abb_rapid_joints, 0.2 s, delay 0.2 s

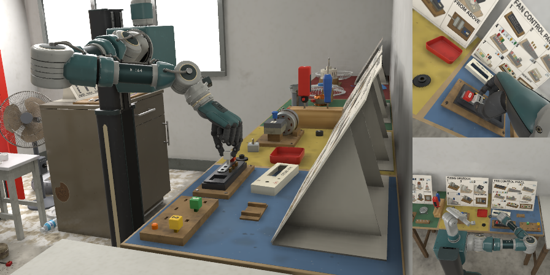R joints 44 88 -56 127 54 -54 51, 450 -309 68, 0 1 -100, 100 -1 0, 7, tips 15 31 124, 16 61 126, 7 45 63, -10 43 56, -22 42 51. Torso joints 630. Camera 824 -1332 383, -38 89 -24, 92 38 -6
MoveAbsJ [43.8,88.1,-56.1,126.9,53.6,-54.4,50.9], vmax, fine, tool0;
g_MoveTo 7.1;
Set_thumb [15.4,30.9,124.2];
Set_index [15.8,60.7,125.6];
Set_middle [6.9,45.2,62.6];
Set_ring [-10.4,43.0,55.6];
Set_little [-22.0,41.9,50.7];
Set_torso [629.7];

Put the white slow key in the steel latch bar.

MoveAbsJ [42.8,87.7,-57.0,126.6,51.8,-53.3,51.8], vmax, fine, tool0;
g_MoveTo 0.0;
Set_thumb [17.0,43.5,120.4];
Set_index [17.4,49.0,122.0];
Set_middle [6.8,44.7,62.8];
Set_ring [-10.2,42.5,55.7];
Set_little [-21.3,41.0,51.4];
